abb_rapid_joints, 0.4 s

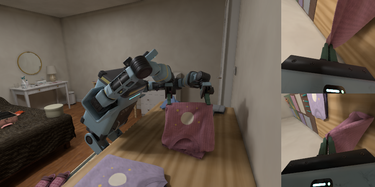R joints 163 -4 -113 94 -69 113 65, 449 -71 1041, 22 -73 -65, -17 62 -76, 5. L joints 124 19 -72 67 106 -63 -119, 666 -14 1044, 22 -73 -64, -17 62 -77, 3. Torso joints 332. Base. Camera 691 -963 1333, -42 87 -24, 90 43 -4
T_ROB_R: MoveAbsJ [163.3,-3.6,-112.8,94.4,-68.6,112.9,64.5], vmax, fine, tool0;
T_ROB_R: g_MoveTo 4.5;
T_ROB_L: MoveAbsJ [124.2,19.1,-71.9,67.1,106.4,-62.8,-118.8], vmax, fine, tool0;
T_ROB_L: g_MoveTo 3.4;
Set_torso [332.3];
Set_base [0.0,0.0,0.0];

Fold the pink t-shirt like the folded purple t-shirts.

T_ROB_R: MoveAbsJ [167.6,2.0,-113.7,98.3,-80.9,112.3,48.3], vmax, fine, tool0;
T_ROB_R: g_MoveTo 0.0;
T_ROB_L: MoveAbsJ [128.5,21.8,-74.6,72.0,99.9,-52.9,-102.0], vmax, fine, tool0;
T_ROB_L: g_MoveTo 0.6;
Set_torso [330.2];
Set_base [0.0,0.1,0.0];
